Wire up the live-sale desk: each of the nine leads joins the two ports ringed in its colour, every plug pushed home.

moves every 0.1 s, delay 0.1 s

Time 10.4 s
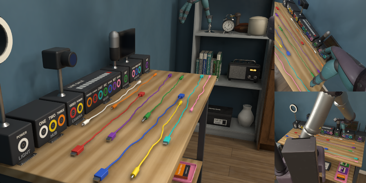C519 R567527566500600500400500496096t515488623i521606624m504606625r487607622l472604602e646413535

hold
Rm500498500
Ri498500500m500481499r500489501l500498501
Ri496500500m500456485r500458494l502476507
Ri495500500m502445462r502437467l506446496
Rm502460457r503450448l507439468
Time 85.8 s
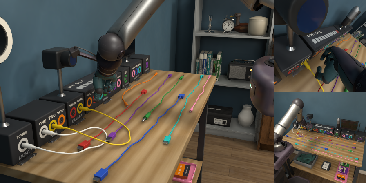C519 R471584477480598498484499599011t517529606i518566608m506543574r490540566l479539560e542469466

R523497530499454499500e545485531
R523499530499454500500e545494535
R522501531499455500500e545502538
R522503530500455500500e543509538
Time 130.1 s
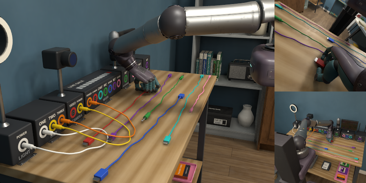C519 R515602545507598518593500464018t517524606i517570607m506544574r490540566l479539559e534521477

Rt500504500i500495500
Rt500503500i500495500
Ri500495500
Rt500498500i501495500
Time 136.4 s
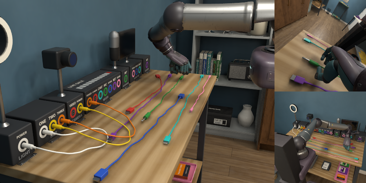C519 R558595591507598518593500463010t517529606i518565606m506543573r490540565l479539559e539519505

R504516506t500498501i499502501m500500501r500500501l500500501
R503514503i499503502m500500501
R502511501
R501508500
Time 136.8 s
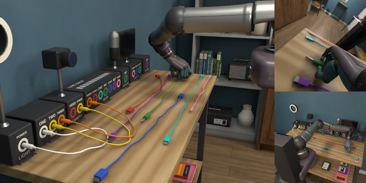C519 R559600593508598517593499462011t517529606i517566608m506543574r490540566l478539559e541522509

R501505500
hold
hold
Rt500504500i501495500
hold
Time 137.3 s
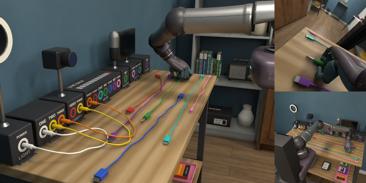C519 R559602593508598517593499462012t517528606i517567608m506543574r490540566l478539560e541523510

Ri500495500
R501502499t500503501i500495500
Ri500495500
Ri501495500
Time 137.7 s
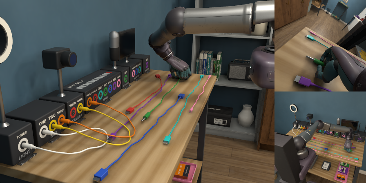C519 R559602593508598517593500462005t518532606i518560608m506543574r490540566l478539560e542523510

Ri500499500
Rt500507497i501493496m500500499r500500499l501500499
Rt502515492i503486491m500500497r500500497l501500497
Rt502520488i504481487
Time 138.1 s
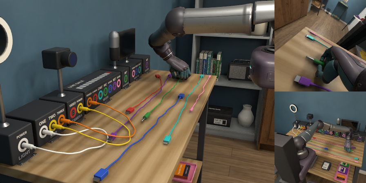C519 R559602593507598517593500462002t518534605i518558607m506543573r490540565l479539559e541523510

Rm500500497r500500497l501500497
Rt502520489i504481488m500500497r500500497l500500498
Rm500500497l500500498
R501500500m500500497r500500497l500500498
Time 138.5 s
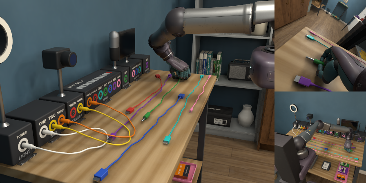C519 R559602593508598517593499462000t517535605i519557606m506543569r490540561l479539555e542523510

hold
Rt503519489m500500497r500501497l500501498
R501499500
R501498500i504480487m500500497l500501498
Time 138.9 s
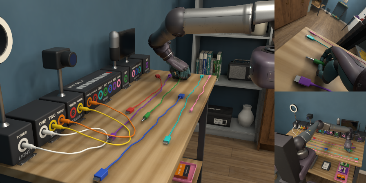C519 R559602593508598517593499462000t517535605i519557607m506543566r490540558l479540553e542523510

R501496499m500501498r500501499
R501492499t502516492i503483490m500501498r500501498l500501498
R500487499501499500500t502512494i502487493m500501498
R499482498500494500500t502508496i502490495m500501498r499501498l500501499
